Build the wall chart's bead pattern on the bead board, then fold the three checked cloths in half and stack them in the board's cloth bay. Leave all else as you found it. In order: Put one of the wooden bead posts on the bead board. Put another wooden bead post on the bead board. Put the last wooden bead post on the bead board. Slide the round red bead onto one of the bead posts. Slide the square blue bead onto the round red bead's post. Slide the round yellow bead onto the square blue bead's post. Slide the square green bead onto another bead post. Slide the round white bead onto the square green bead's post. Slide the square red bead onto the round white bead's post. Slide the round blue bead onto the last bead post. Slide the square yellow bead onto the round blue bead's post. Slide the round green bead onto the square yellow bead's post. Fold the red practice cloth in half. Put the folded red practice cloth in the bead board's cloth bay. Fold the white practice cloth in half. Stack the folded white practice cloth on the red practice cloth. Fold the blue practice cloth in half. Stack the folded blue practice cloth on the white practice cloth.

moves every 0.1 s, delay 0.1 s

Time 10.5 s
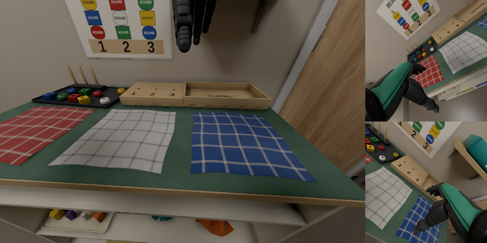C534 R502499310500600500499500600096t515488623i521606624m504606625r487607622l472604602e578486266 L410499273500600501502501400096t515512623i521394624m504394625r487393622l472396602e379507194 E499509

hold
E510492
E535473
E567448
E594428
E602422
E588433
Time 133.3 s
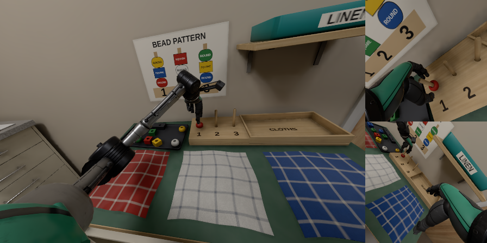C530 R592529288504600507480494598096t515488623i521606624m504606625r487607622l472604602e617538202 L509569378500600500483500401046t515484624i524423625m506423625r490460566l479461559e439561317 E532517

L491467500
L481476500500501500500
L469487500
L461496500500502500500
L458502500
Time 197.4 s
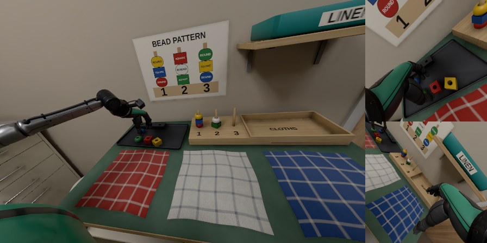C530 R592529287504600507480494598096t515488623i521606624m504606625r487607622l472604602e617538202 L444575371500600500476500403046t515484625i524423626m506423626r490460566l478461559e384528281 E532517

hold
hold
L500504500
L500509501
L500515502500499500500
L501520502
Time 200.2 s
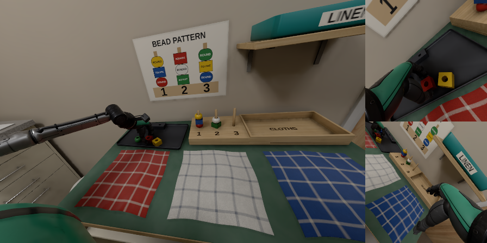C530 R592529287504600507480494598096t515488623i521606624m504606625r487607622l472604602e617538202 L444589372500600500477500403030t515477624i524432626m507432626r490460562l479460556e385529283 E532517

Lr500500497l500500498
hold
Lr500499497l500499498
hold
hold
L500495499r499499499l500499499
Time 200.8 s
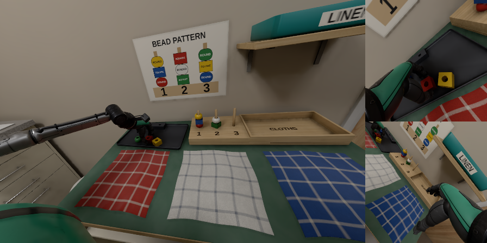C530 R592529287504600507480494598096t515488623i521606624m504606625r487607622l472604602e617538202 L444589372500600500477500403030t515477625i524433626m507432626r490459557l479459552e385529283 E532517

L500489499
L500482500
L501478500m499504498r500499499
L506474501500501500500
L514474501500503500500
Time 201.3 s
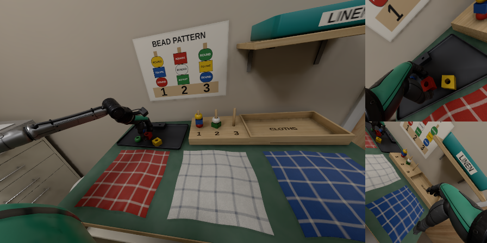C530 R592529287504600507480494598096t515488623i521606624m504606625r487607622l472604602e617538202 L444583372500600500477500403030t515477625i524433626m507432626r490458557l478459552e385529282 E532517

L523476501500506500500
L530479502500508500500
L534481502500509500500
L536482502500509500500
L536482501500508500500
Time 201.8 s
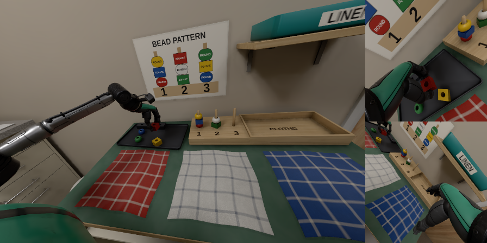C530 R592529287504600507480494598096t515488623i521606624m504606625r487607622l472604602e617538202 L458571373500600500466500406030t515477625i524433626m506432625r490458556l478459551e389536290 E532517

L535482502500508500500e524519526
L535482502500509500500
L536481501500509500500
L536483501500508500500t500490498i500505499r500499500
L536482502501508500500
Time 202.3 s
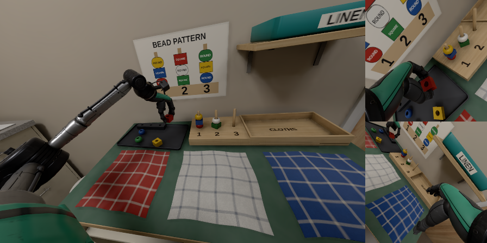C530 R592529288504600507480494598096t515488623i521606624m504606625r487607622l472604602e617538202 L476562374500600499452499412030t515477625i524433626m506432625r490458556l478459551e402547303 E532517

L535483502501509500500
L536484501500509500500
L536489501500508500500
L538493501500507499500
L539497501500507499500
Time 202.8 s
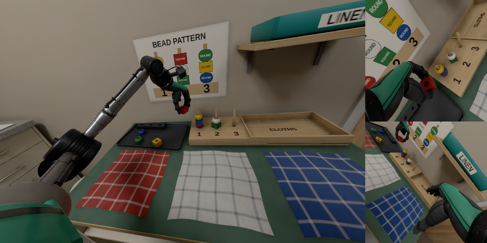C530 R592529288504600507480494598096t515488623i521606624m504606625r487607622l472604602e617538202 L492555375500600500441500419030t515477625i524433626m506432625r490457556l478459551e418549313 E532517

L539499502501507500500
L539501502501507500500
L539501501501507500500
L538500501500507499500
L537500501500506500500
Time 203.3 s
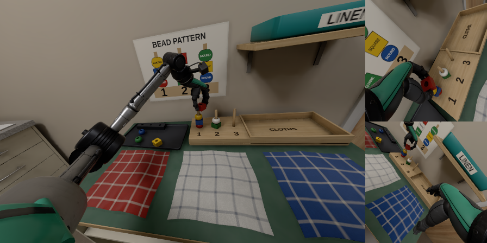C530 R592529288504600507480494598096t515488623i521606624m504606625r487607622l472604602e617538202 L514555376500600500430500428030t515477624i524433626m506432625r490457556l478459551e435549319 E532517

L532500501501506500500
L527500501501505500500
L519499501500503499500e513495501
L513499500500502499500
L506499500
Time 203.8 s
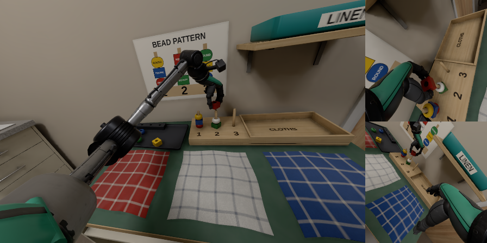C530 R592529288504600507480494598096t515488623i521606624m504606625r487607622l472604602e616538202 L528555376500600499424500434030t515477624i524433626m506432625r490457556l478459551e448547320 E532517

hold
hold
hold
L500501499
L500502498
L500503498
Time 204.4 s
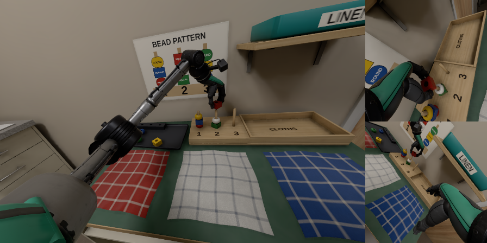C530 R592529288504600507480494598096t515488623i521606624m504606625r487607622l472604602e617538202 L529555376501600500424500435030t515477624i524433626m506432625r490457556l478459551e448546320 E532517

L499503499
L499504500
L499505500
L500505499
L500506499
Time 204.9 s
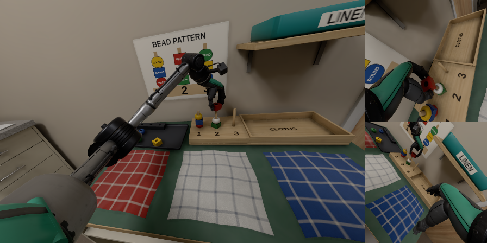C530 R592529288504600507480494598096t515488623i521606624m504606625r487607622l472604602e617538202 L529557376501600500424500435030t515477624i524433626m506432625r490457556l478459551e448548320 E532517

L500506499
L500507500
L500508500
L500510500
L500511499
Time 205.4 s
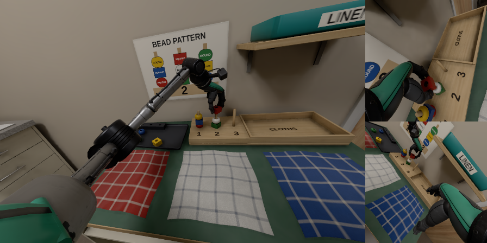C530 R592529288504600507480494598096t515488623i521606624m504606625r487607622l472604602e617538202 L529561376501600500424500435030t515477624i524433626m506432625r490457556l478459551e447549320 E532517

L500512499
L500512500
L500510500
L500506500
hold
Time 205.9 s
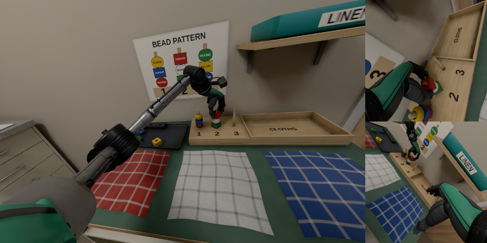C530 R592529288504600507480494598096t515488623i521606624m504606625r487607622l472604602e617538202 L529567376501600500424500435030t515477624i524433626m506432625r490457556l478459551e445552319 E532517

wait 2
Lt501495499i499503499m500502499
Lt499500500i500501500m500501500
Lt500501500i500499500m500499500
Lt500501500i500498500m500498500
Lt500502500i500497500m500497500
Lt500503500i500497500m500497500
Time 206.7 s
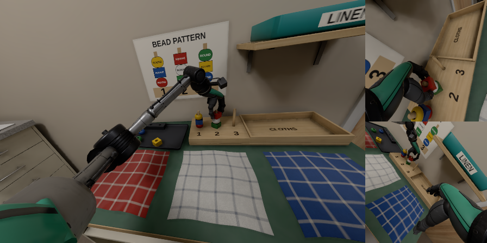C530 R592529288504600507480494598096t515488623i521606624m504606625r487607622l472604602e617538202 L529567376501600500424500435033t514479625i524431626m506431625r490457556l478459551e445553319 E532517

Lt500506500i500492500m500493500r500501502l500501501
Lt501504500r500502506l501503503
Lr500501505l501502505
Lr500501503
Lr500500502l500500502
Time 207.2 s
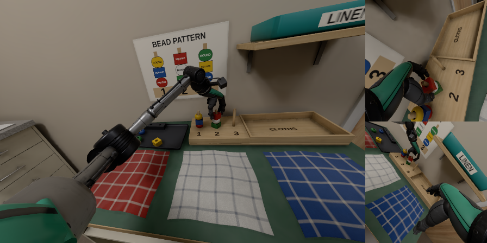C530 R592529288504600507480494598096t515488623i521606624m504606625r487607622l472604602e617538202 L529567376501600500424500435046t515484625i524423626m506423625r490459561l479461554e445553319 E532517

Lr500500502l500500502
Lt500499500r500500502
Lr500500502l500500502
Lr500500502l500500502
hold
Lr500501501
L499497500r500501501
L499493500
